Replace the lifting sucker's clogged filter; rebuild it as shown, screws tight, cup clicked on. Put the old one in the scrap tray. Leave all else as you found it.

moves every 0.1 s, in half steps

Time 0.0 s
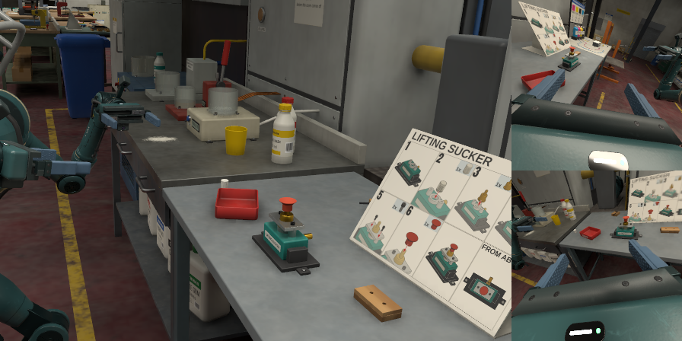C518 R424575481567522571573495432110e367635437 L428583593558506419419495442110e361644654

hold
R500496500 L500496500
R500488500e500488500 L500488500e500488500
R500476500e499476502 L500476500e498476499
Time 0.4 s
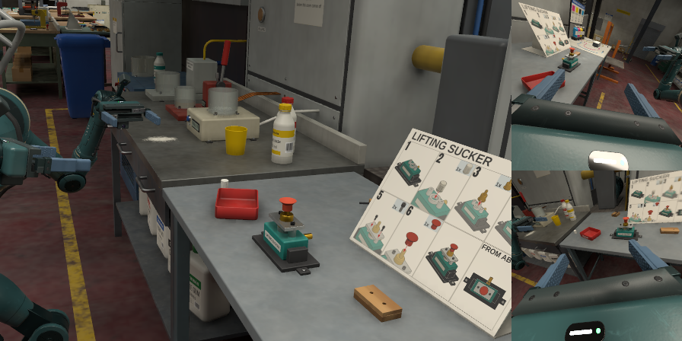C518 R424573481567522571573495432110e368633437 L428581593558506419419495442110e362643654

R500466500e499466502 L500466500e498464499
R500456500e501456498 L500456500e502458501
R500446500e504448493 L500448500e507450504
R500452500e502452497 L500452500e505454503
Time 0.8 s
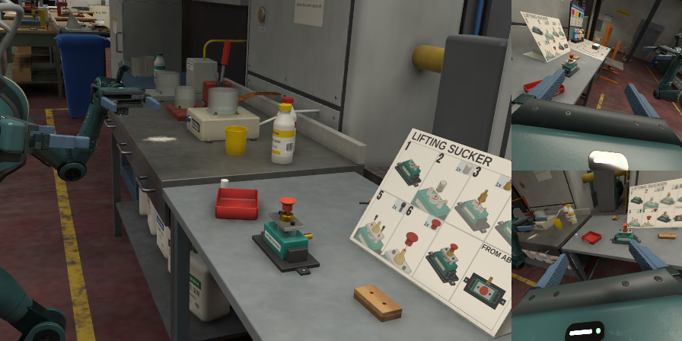C518 R424562481567522571573495432110e368623436 L428570593558506419419495442110e362634655

R500460500e500460500 L500458500e500460500
R500460500e499460502 L500460500e498460499
R500456500e500456500 L500456500e500456500
R500456500e500456500 L500456500e500458500
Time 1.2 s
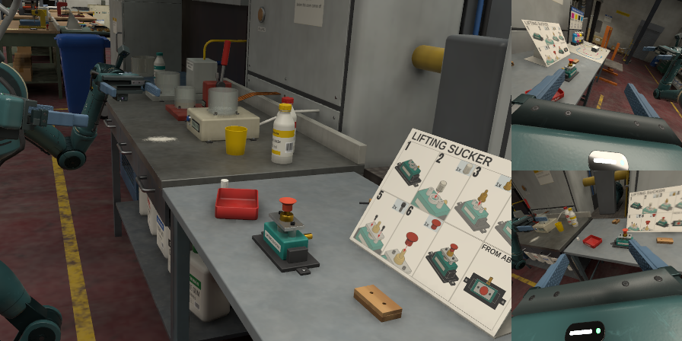C518 R424553481567522571573495432110e368614436 L428561593558506419419495442110e363624655

R500458500e500458500 L500458500e500458500
R500458500e500458500 L500458500e500458500
R500460500e500460500 L500460500e498460499
R500460500e500460500 L500460500e500460500
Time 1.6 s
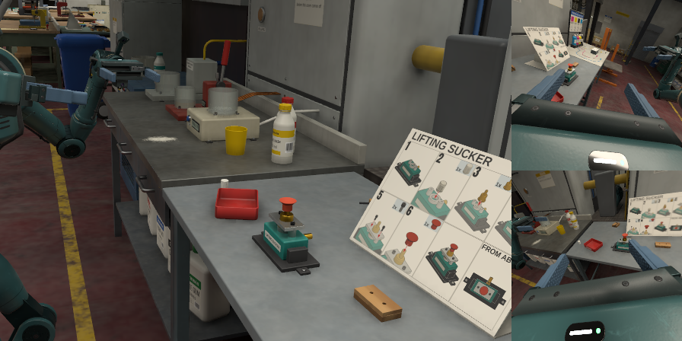C518 R424544481567522571573495432110e368605436 L428552593558506419419495442110e363615655

R500462500e500462500 L500462500e498462499
R500460500e500460500 L500460500e500460500
R500462500e499462502 L500462500e498460499
R500462500e499462502 L500462500e496462500
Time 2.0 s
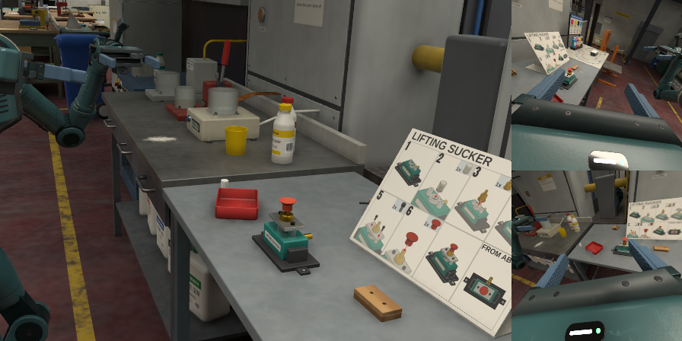C518 R424535481567522571573495432110e368596436 L428543593558506419419495442110e363606655

R500468500e497468505 L500468500e492466497
R500480500e497478508 L500480500e492476497
R500490500 L500490500
hold
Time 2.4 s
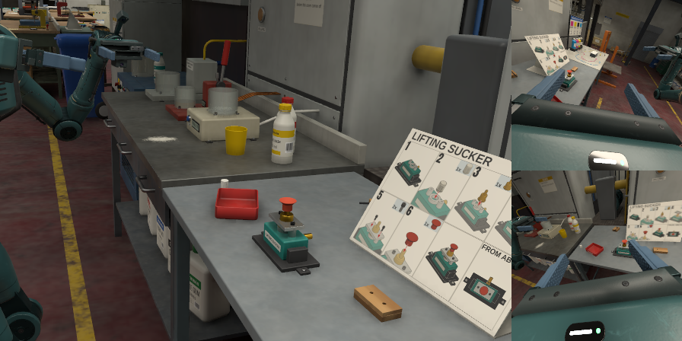C518 R424531481567522571573495432110e367591437 L428540593558506419419495442110e361601654

hold
hold
hold
B504498498
B513493494
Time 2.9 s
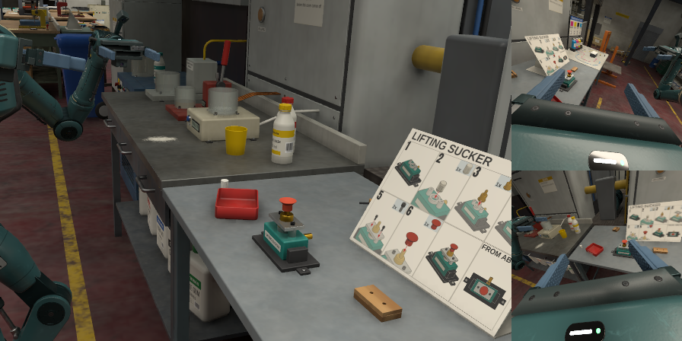C518 R424531481567522571573495432110e368591437 L429539593558506418419495442110e362601654

B523488490
B531483486
B539479482
B546475479
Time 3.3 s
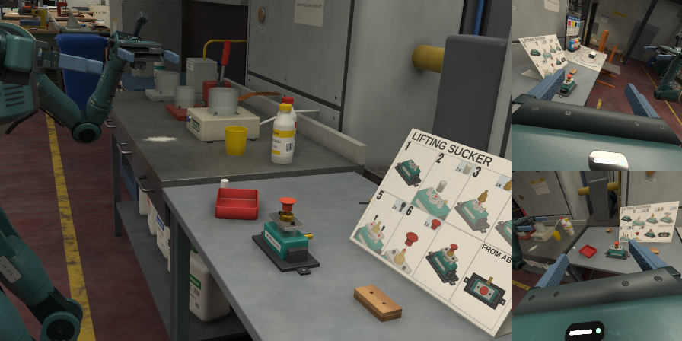C518 R435531473570522568570495429110e377591431 L444539585554506416416495445110e381601648

B551472476
B554470475
B557468473
B557468473
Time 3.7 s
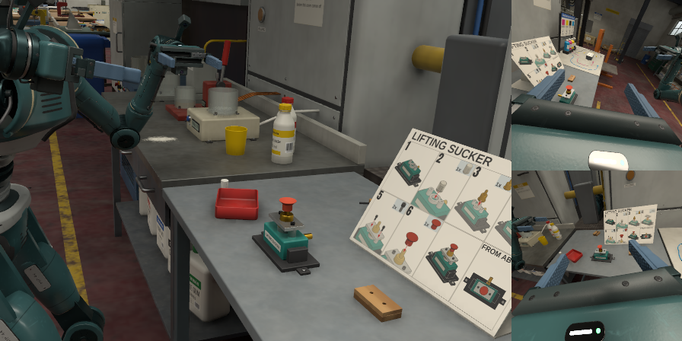C518 R455531456575522562565495424110e394591419 L473539567548506412412495452110e414601636

B556469474
B554470475
B551472477
B545475479
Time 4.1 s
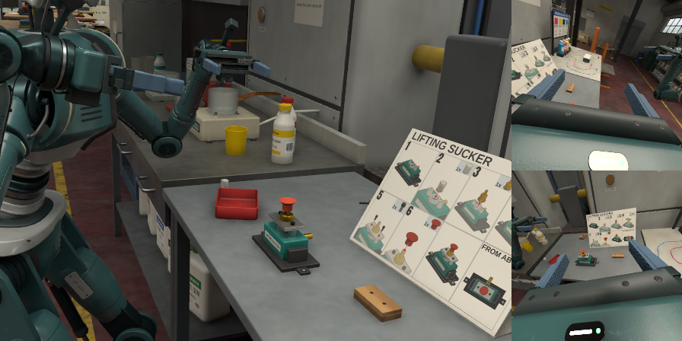C518 R473531438580522557559495419110e409591406 L500539547541506409409495459110e446601621

B537480483
B529484486
B521489490
B512494495
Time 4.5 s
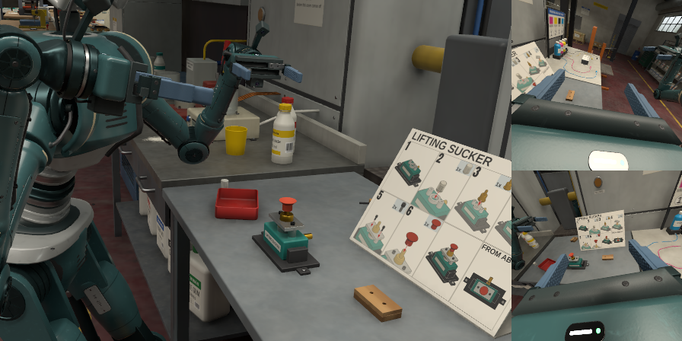C518 R483531427582522553555495417110e418591398 L514540535536506407407495463110e464601611

hold
hold
hold
hold
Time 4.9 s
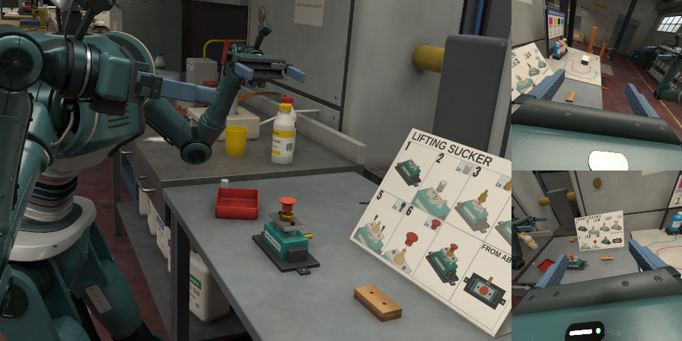C518 R483531427582522553555495417110e418591398 L515539535536506407407495463110e465601610

hold
hold
hold
Re509502501
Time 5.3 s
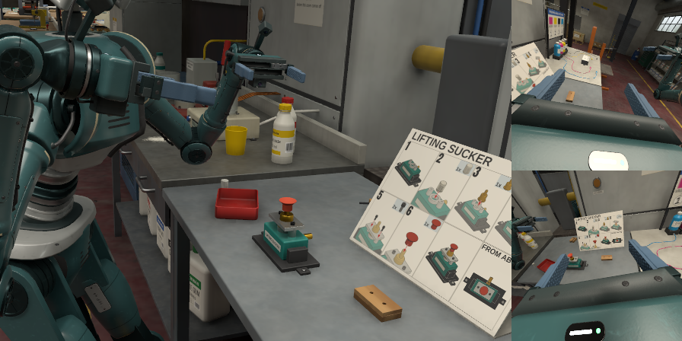C518 R483531427582522553555495417110e418591398 L515539535536506407407495463110e465601610

Re529508506
Re545510511
R500500500e551510513
R498502499e553508514
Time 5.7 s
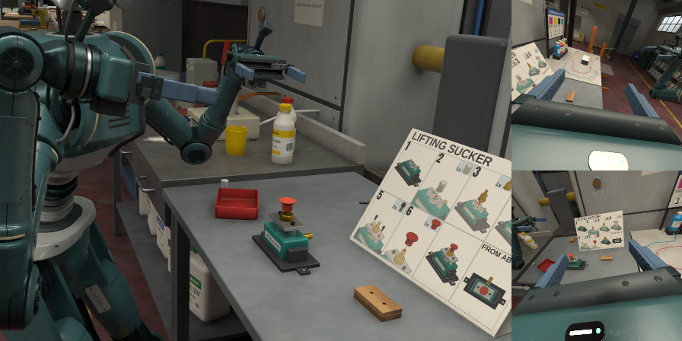C518 R483531427582522553555495417110e427593400 L515539535536506407407495463110e465601610

Re553506514
Re554502515
R504502505501500503460e546498512 L504504505501498503460
R511502523497500505460e525492501 L517516515502494508460
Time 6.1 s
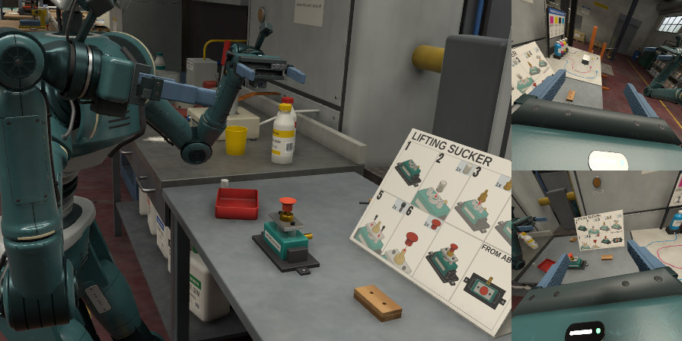C518 R484531428582523553555496417102e438594403 L516540535537507408408494462103e465601610

R521502546494502510460e506480487 L530534528502490515460
R533504572489502517467 L547554546506484525460
R542508592489500521500 L561568557508480533460
R545518601488500523500 L567572563507478535464
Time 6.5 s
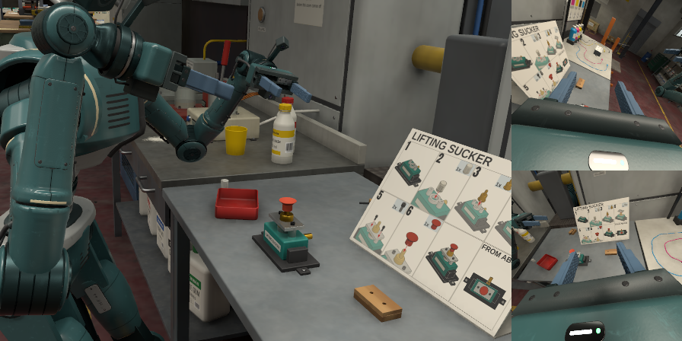C518 R491533445578538550555497417066e438585397 L527552546546520413416477451067e461601615

R543526597486502522500e493408451 L564572563507478535500
R535532580488502519500 L555562555507480530500
R528534565493502515500e499426476 L545552545506484525500
R526538556493502515500e535454496 L543548541507484523500
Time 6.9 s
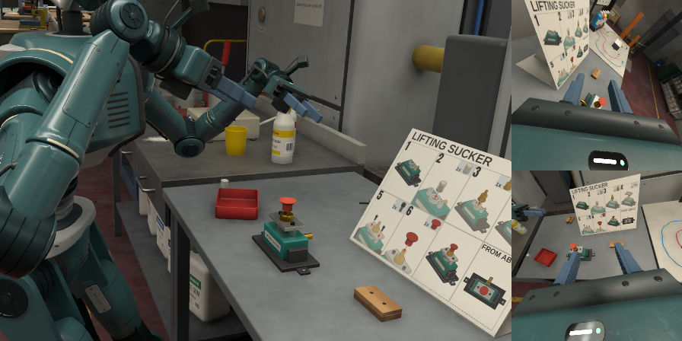C518 R499541462572553545554497416064e436566388 L539566557551534421430463438044e459599619

R529546563492500516500e595494533 L548556548508482526500
R534552575490500520500e624512554 L555564555507480530500
R537558584489502521500e621506566 L561572561507478535500
R539564588488502523500e607492574 L565576566508476536500
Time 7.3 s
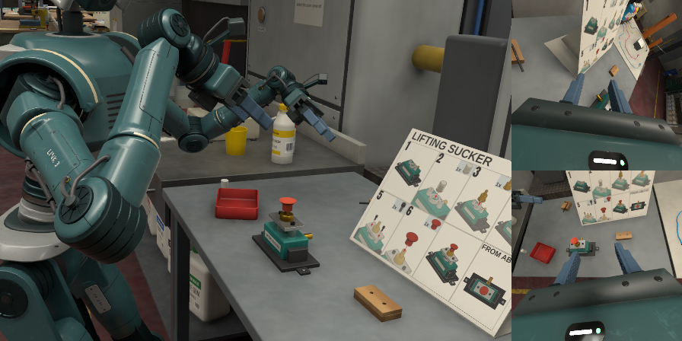C518 R506553479563566540554498416064e460565398 L552580569552551432451452427044e461595621

R539568593487502525500 L564578571507476538500
R537566591487502525500e584492581 L564578571507476538500
R537566591487502525500e573486580 L564580571509474539500
R538566590487502525500e564492587 L564578568509476539500
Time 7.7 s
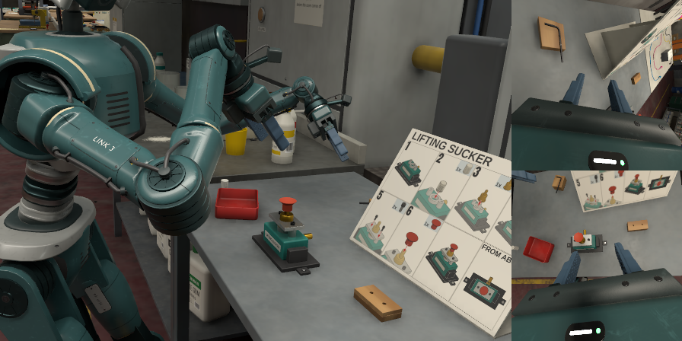C518 R514567499550581530553499415064e479563416 L566598585546569445480447417044e470589619

R538568590487500525500e557500594 L561576564508476536500
R537566591487500525500e548488586 L556572558508478533500
R536562586488502523500e540482584 L542564542506484525500
R533560579491502523500 L521550520504492512500
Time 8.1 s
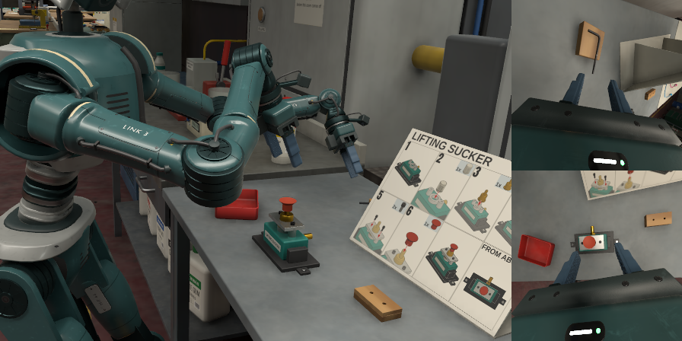C518 R522581518535591520552499415064e490560435 L577613596536581454503449414044e482579612

R525558565493500519500 L507536507503496502500
R514550535496500510500 L502516501
R505536510
R500520500
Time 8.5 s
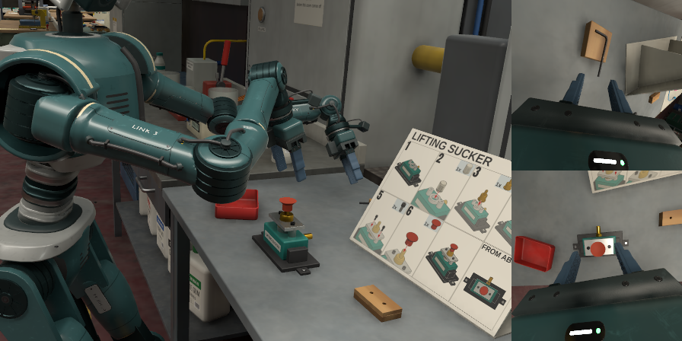C518 R524590525529594517552499415064e492563445 L577616596537581455504450414044e483579611

hold
hold
hold
hold
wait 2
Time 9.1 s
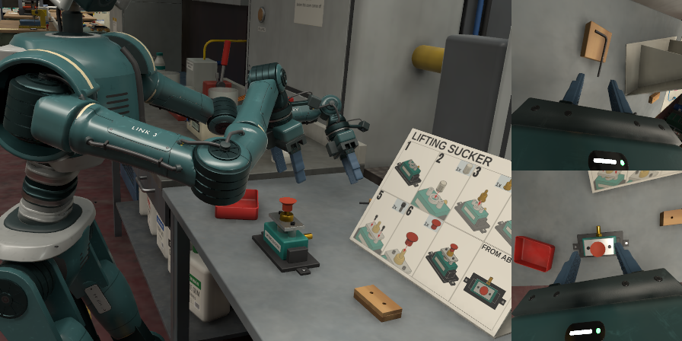C518 R524591525529594518552500415064e492563445 L577616596537581455504450413044e483579611

R500520500500500500490 L505512492500500500480
R501544503 L512524481
R501564503 L518540467
R499570502 L523550460
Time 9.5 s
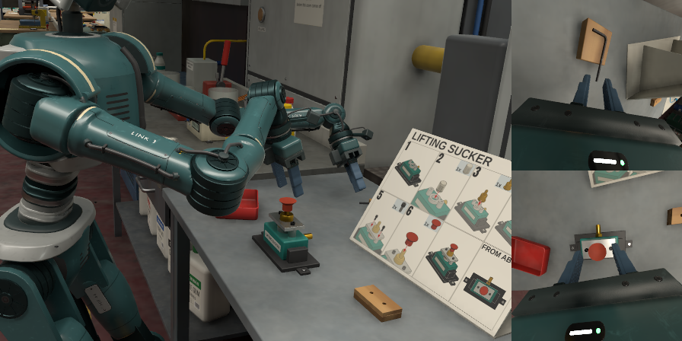C518 R524601525529594518552500415054e491568444 L580623591537581455504450414024e485579607

R497558501 L522552464
R500538500 L521542470500500500500
R500518500 L514532481
R500506500 L510522487
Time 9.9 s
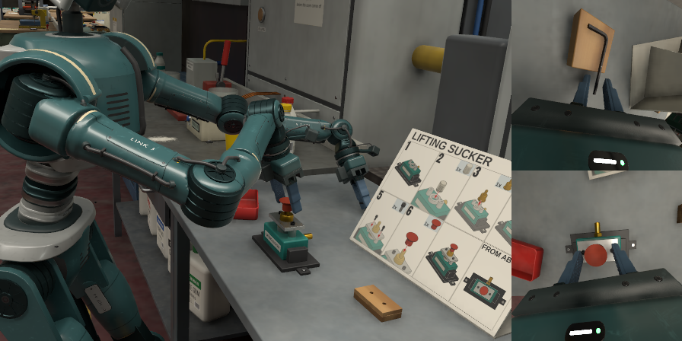C518 R524608525529594518552500415054e489572443 L584631585536581454504450414024e490575599

hold
L502504497
hold
R500500500499500502460
R500500500499500502460
